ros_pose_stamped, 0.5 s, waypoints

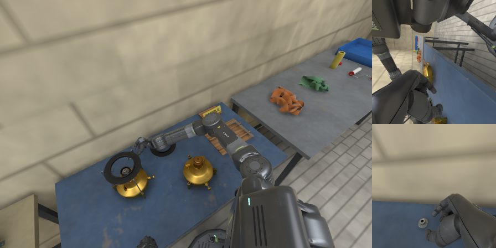R 649 -360 56, 50 47 -73, 68 -73 1, 19, tips 15 23 125, 15 70 126, 6 44 74, -10 40 66, -22 39 60. L 359 48 98, 38 -60 -71, 81 58 -6, 15, tips 15 -26 124, 15 -67 125, 6 -43 74, -10 -40 66, -21 -39 60. Base. Camera 129 98 939, 25 -63 -74, -95 -31 -5
right_pose: {position: {x: 0.6488, y: -0.3596, z: 0.0556}, orientation: {x: -0.864, y: -0.344, z: -0.344, w: 0.133}}
right_gripper: {position: 0.0191}
right_thumb: {thumb_x: 0.0147, thumb_y: 0.0228, thumb_z: 0.1246}
right_index: {index_x: 0.0151, index_y: 0.0702, index_z: 0.1256}
right_middle: {middle_x: 0.0063, middle_y: 0.0435, middle_z: 0.0744}
right_ring: {ring_x: -0.0098, ring_y: 0.0400, ring_z: 0.0663}
right_little: {little_x: -0.0217, little_y: 0.0394, little_z: 0.0600}
left_pose: {position: {x: 0.3590, y: 0.0477, z: 0.0983}, orientation: {x: 0.411, y: 0.827, z: -0.200, w: 0.328}}
left_gripper: {position: 0.0147}
left_thumb: {thumb_x: 0.0155, thumb_y: -0.0256, thumb_z: 0.1242}
left_index: {index_x: 0.0152, index_y: -0.0673, index_z: 0.1252}
left_middle: {middle_x: 0.0061, middle_y: -0.0432, middle_z: 0.0741}
left_ring: {ring_x: -0.0097, ring_y: -0.0402, ring_z: 0.0663}
left_little: {little_x: -0.0211, little_y: -0.0387, little_z: 0.0599}
base: {forward: 0.0000, left: 0.0000, turn_left: 0.000}

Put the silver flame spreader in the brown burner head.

right_pose: {position: {x: 0.6635, y: -0.3587, z: 0.0518}, orientation: {x: -0.869, y: -0.325, z: -0.350, w: 0.132}}
right_thumb: {thumb_x: 0.0151, thumb_y: 0.0224, thumb_z: 0.1243}
right_index: {index_x: 0.0153, index_y: 0.0699, index_z: 0.1255}
right_middle: {middle_x: 0.0062, middle_y: 0.0432, middle_z: 0.0747}
right_ring: {ring_x: -0.0099, ring_y: 0.0399, ring_z: 0.0665}
right_little: {little_x: -0.0215, little_y: 0.0395, little_z: 0.0601}
left_pose: {position: {x: 0.3584, y: 0.0475, z: 0.0978}, orientation: {x: 0.411, y: 0.827, z: -0.201, w: 0.327}}
left_thumb: {thumb_x: 0.0157, thumb_y: -0.0262, thumb_z: 0.1244}
left_index: {index_x: 0.0151, index_y: -0.0666, index_z: 0.1251}
left_middle: {middle_x: 0.0061, middle_y: -0.0430, middle_z: 0.0739}
left_ring: {ring_x: -0.0098, ring_y: -0.0407, ring_z: 0.0654}
left_little: {little_x: -0.0209, little_y: -0.0386, little_z: 0.0600}
